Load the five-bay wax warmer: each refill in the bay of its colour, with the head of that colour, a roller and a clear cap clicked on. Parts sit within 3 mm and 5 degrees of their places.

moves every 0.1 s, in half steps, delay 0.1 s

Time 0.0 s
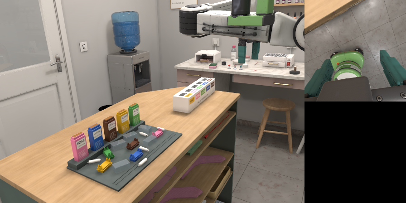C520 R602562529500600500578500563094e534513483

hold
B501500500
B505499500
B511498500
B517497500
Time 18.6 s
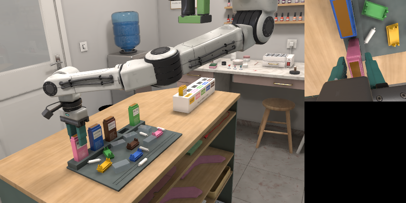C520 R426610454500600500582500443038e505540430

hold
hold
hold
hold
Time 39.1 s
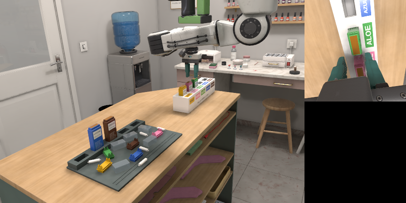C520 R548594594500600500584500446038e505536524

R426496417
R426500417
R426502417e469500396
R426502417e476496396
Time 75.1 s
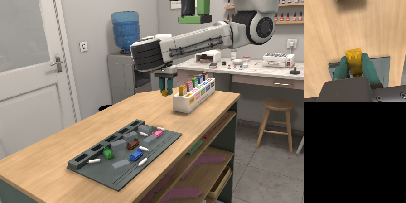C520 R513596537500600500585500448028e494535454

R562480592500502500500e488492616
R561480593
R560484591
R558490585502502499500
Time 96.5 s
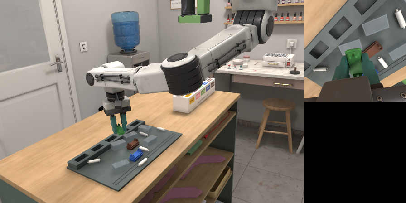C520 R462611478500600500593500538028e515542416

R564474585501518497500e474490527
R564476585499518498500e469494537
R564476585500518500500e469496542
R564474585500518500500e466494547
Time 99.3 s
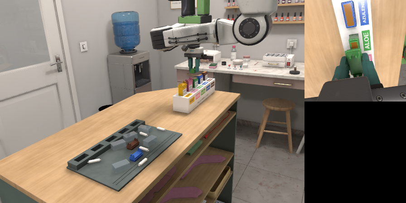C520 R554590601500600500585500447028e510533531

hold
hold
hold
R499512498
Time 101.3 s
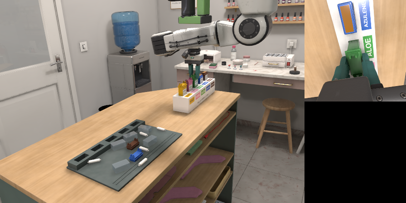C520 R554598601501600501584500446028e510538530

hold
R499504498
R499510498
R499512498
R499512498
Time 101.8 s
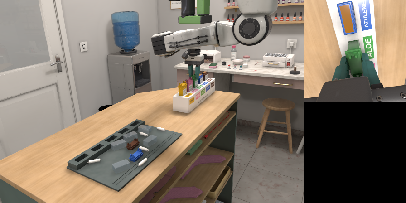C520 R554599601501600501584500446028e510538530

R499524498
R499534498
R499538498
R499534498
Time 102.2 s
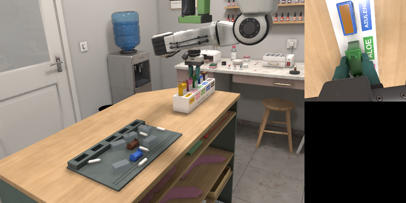C520 R554600601501600501584500446028e510539530

R499522498
R499506498
R499494498
R499484498e500482504
R499482498e500482504
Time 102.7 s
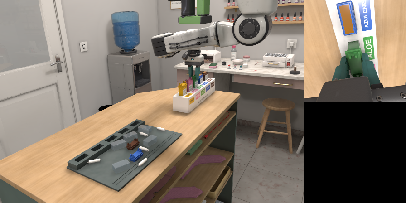C520 R554600601501600501584500446028e510539530

hold
hold
hold
R499488498
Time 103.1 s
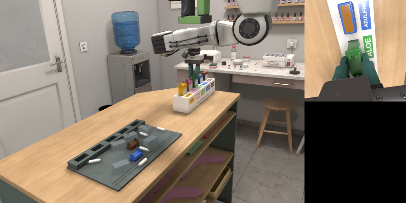C520 R554598601501600501584500446028e510537530

R499478498
R499474498
R499476498
R499484498
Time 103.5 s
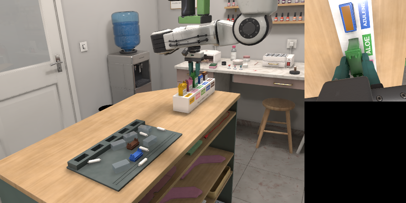C520 R554593601501600501584500446028e509535531

hold
hold
R500524500
R500548500
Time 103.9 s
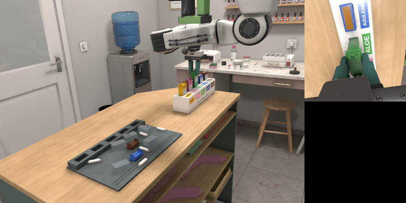C520 R554593601501600501584500446028e509535531

R499542498
R499524498
R499526498
R499540498e505512502
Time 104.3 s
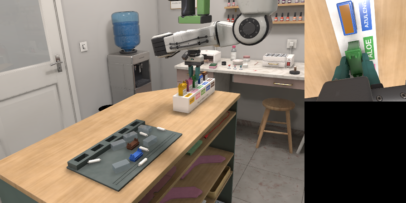C520 R554600601501600501584500446028e510539530

R499542498
R499540498
R499524498
R499506498
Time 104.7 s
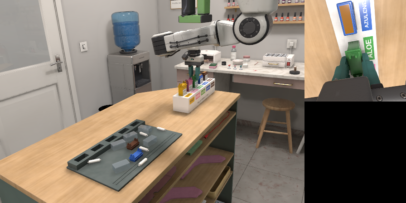C520 R554600601501600501584500447028e510539530

R499494498
R499484498
R499482498
hold
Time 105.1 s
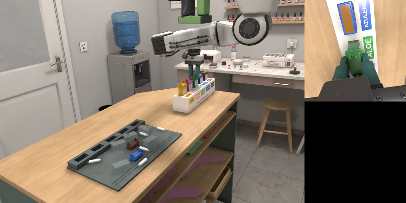C520 R554598601501600501584500446028e510538530

hold
hold
R499508498
R499514498499500503512
R499512498
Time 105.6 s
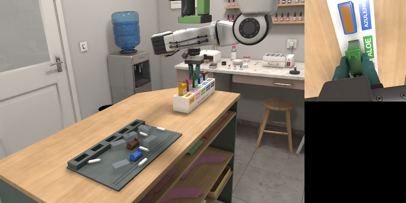C520 R554599601501600501584500446028e510538530

hold
hold
R502500499498500501500
hold
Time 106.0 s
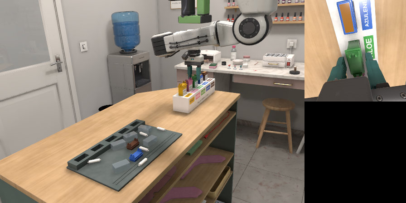C520 R554600601500600501584500447040e510539530

hold
R500498500
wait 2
R500500500
hold
R500492500
R500476500
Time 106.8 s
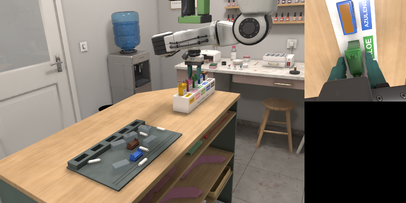C520 R554600601500600500584500446040e510539531

R497452493
R490428478e482460486
R475426456e467458463
R461448429e454470436
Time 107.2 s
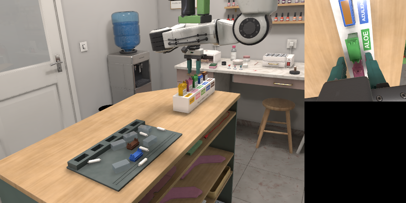C520 R553588598500600500584500446040e508534529

R452474411
R449492404
R451506403
R449516404e466512398
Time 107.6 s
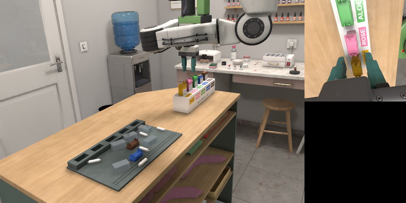C520 R543584579500600501584501446040e498531513

R450520406e470508392
R450524406497502499500
R450526406
R450526406
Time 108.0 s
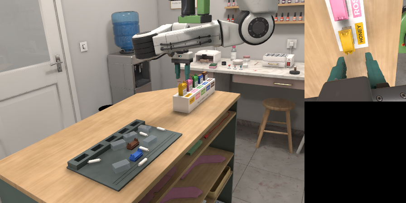C520 R532588559500600500584500446040e492533490

R450526406
R452526407500500500500e508508379
R452526407e515500381
R450524406
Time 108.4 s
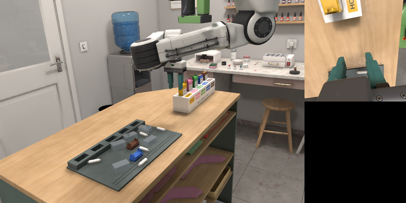C520 R521594539500600500584500446040e492537464

R450524406
R450526406500502500500
R450526408
R450526408e549494403
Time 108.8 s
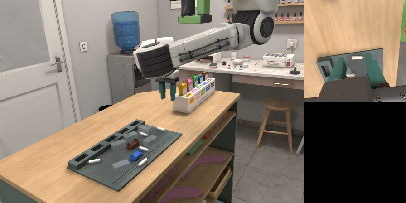C520 R510599519500600501584500445040e499538440

R450524406
R450524406498500501500
R450526406
R450526408
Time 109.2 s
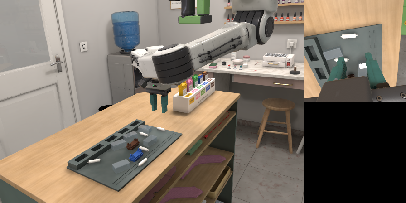C520 R500605499500600500583500445040e510537420

R450526406
R450526406e551490449
R450526406
R450524408
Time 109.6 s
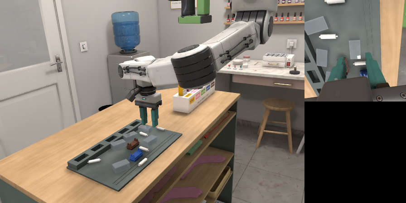C520 R489611479500600500583500445040e522536407

R451526409500502500500
R452530411
R462532427
R476528453
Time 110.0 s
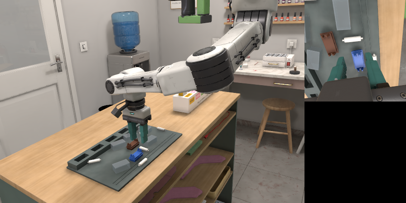C520 R479617460501600500583499444040e531537400

R487520477
R495508491
hold
hold
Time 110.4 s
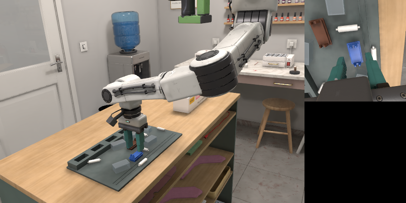C520 R476620455501600500583500444040e533539399

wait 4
R501510502
R503520501500498500500
R503532501
R502538499e500516504
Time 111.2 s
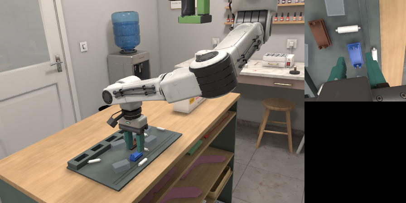C520 R476622455500600500583500444040e533541400

R500534500
R500522500
R500512500
hold
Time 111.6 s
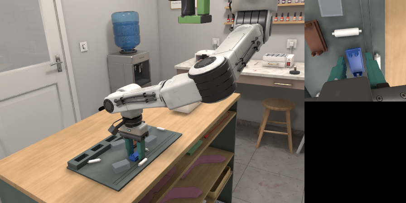C520 R477629455501600500583500445040e532544401

hold
R501498502500500500460
hold
hold
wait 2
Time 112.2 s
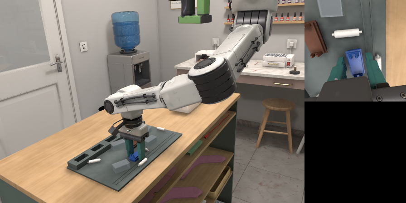C520 R476630456500600500583500445040e532544401

hold
hold
hold
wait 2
R503484501
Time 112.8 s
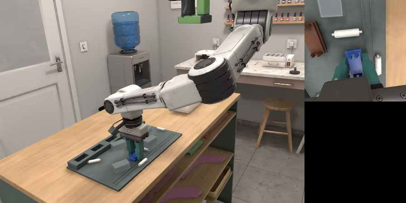C520 R476630456500600500583500445028e532544401

R505468509
R518452532
R532444556
R542448576
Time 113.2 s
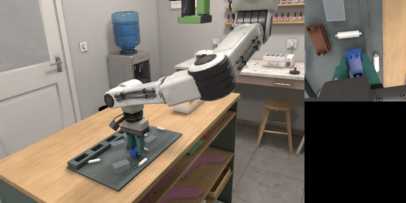C520 R478624458500600500583500445028e532541401

R547456585500500500500e465482522
R549464591
R550466592
R552470592
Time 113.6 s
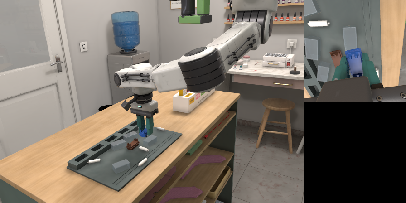C520 R488614476500600500583500445028e525538405

R552470592
R550470592
R550470592e442498567
R552470592e441496576
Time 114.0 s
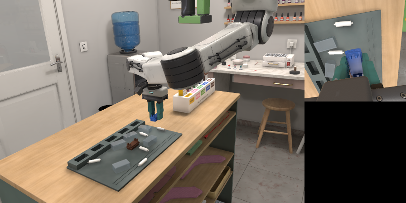C520 R498607495500600500583500445028e515539415

R552470592
R550470592
R549470591
R552470592
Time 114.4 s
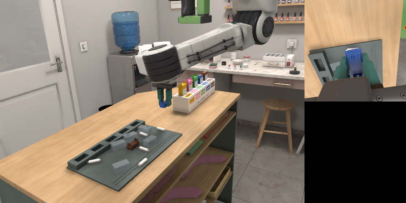C520 R509601515500600500583500445028e502538433

R552468592
R552470592e466490615
R550470592
R550470592
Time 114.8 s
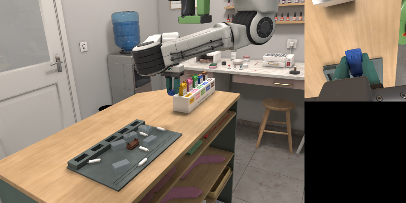C520 R520595534500600500583500445028e494538456

R551470590
R549470591
R549470591e507480615
R552470592e512474611
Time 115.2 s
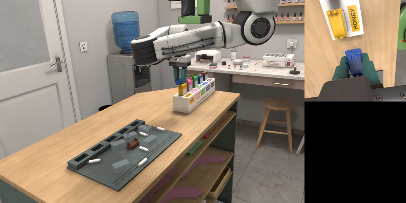C520 R530588554500600500583500445028e491536482

R552470592
R552472592
R550474592
R550478594
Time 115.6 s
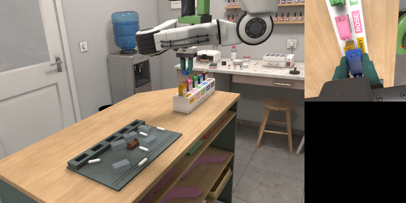C520 R541582574500600499583499445028e496531505

R552482594e547482598
R552488594e552482592
R552494594e556484586
R552506594502498499500
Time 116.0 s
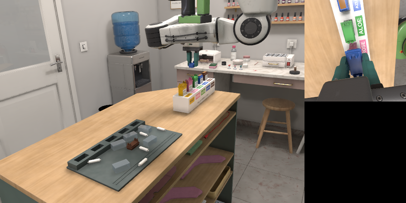C520 R552578594500600499583499445028e505528526

R549520591
R542546576
R531564559
R517562534
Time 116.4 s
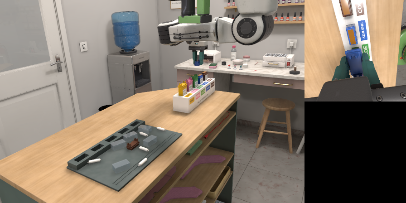C520 R562583612501600499584499446028e519529542

R505546513
R500524500501500502500
R500508500
hold
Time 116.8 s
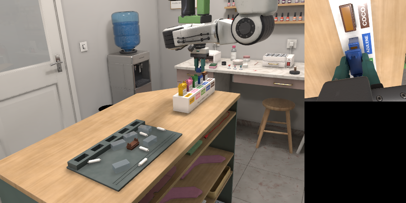C520 R565593617500600500584500446028e523534546

hold
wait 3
R499500498
hold
R499498498
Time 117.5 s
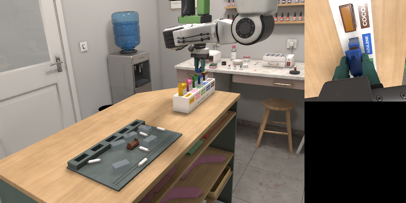C520 R565593617500600500584500446028e523534546

hold
hold
hold
R503514501500498500500e503502503
R503526503500496500500e505508502
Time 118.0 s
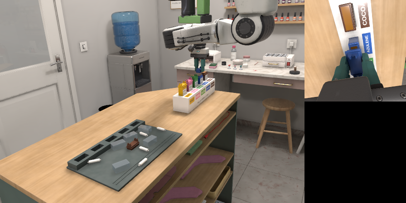C520 R565593617500600500584500446028e523534545

R503526503e504512500
R501518502e502510499
R500518500e503508501
R500520500
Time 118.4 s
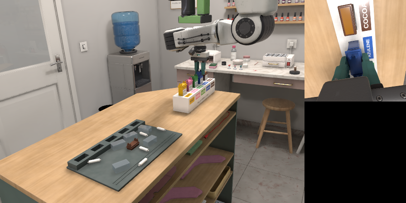C520 R565598617500600500585500447028e524536546

R500538500
R500556500
R499556498
R499538498
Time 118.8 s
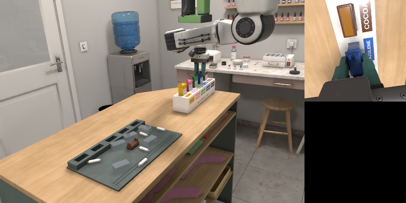C520 R565600617500600500585500447029e525537546

R500522500
R500504500
R502492499
R502482499
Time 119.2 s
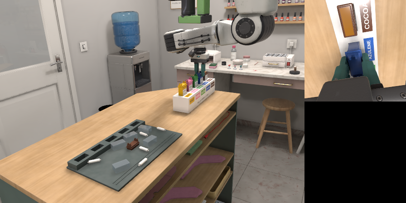C520 R565600617500600500585500447028e524538546

R502482499
R500490500
hold
hold
